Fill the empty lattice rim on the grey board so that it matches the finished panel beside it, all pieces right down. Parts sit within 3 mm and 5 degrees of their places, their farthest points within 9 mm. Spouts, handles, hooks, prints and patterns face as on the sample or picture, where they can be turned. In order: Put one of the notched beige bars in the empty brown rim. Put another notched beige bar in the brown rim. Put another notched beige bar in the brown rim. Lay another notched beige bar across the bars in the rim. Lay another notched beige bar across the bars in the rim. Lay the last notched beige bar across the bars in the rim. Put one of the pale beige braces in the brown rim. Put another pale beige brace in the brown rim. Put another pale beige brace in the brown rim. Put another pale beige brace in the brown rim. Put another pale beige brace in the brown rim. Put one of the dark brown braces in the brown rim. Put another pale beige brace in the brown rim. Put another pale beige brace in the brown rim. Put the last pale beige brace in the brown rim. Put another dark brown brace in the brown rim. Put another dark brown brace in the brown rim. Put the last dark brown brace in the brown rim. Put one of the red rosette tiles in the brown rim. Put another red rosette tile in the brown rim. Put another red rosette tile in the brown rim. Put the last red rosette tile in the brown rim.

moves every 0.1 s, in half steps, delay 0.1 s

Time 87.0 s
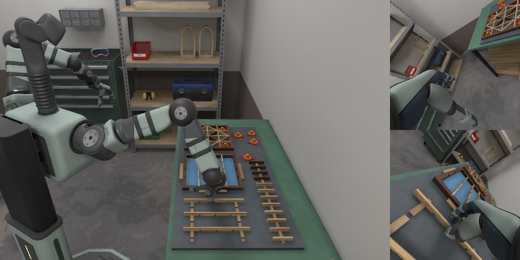C529 R516699469499600500499500600016t512525605i520554605m505554605r492534555e491596451 L387645588500600500450500413081t513510603i518411604m503411605r489410602e321560540

R498504499t501500500i500501500m500499500r500501500
Rt500503500i500499500m500498500
Rt500507498i500497499m500497499r500500498
Rt500499501i500500501m500500501r500499500
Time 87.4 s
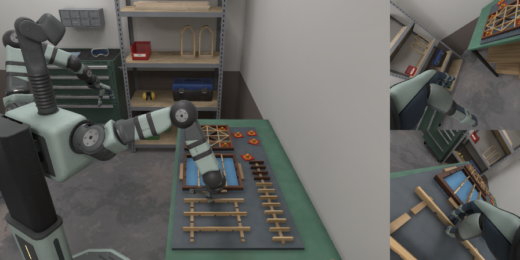C529 R516700469499600500499500600010t513529604i520552605m505551605r492534555e491597451 L387645588500600500450500413081t513510603i518411604m503411605r489410602e320560540

Rt500500501i500498501m500498501
Rt500495501i500497501m500497501
Ri500494500m500495500
Ri500494500m500495500
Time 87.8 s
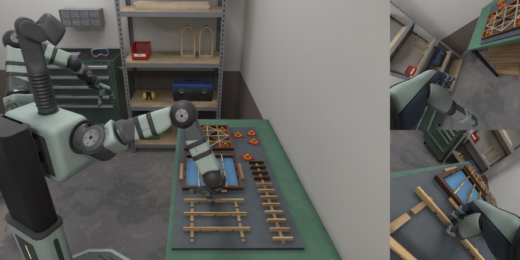C529 R516700469499600500499500600007t513529604i520550606m505549605r492533555e491597451 L387645588500600500450500413081t513510603i518411604m503411605r489410602e320560540

Ri500494500m500495500
Rt500503500i500498499m500499499
Rt501509498i499497498m500497498r500501499
Rt501514495i498494496m499495496r500500497
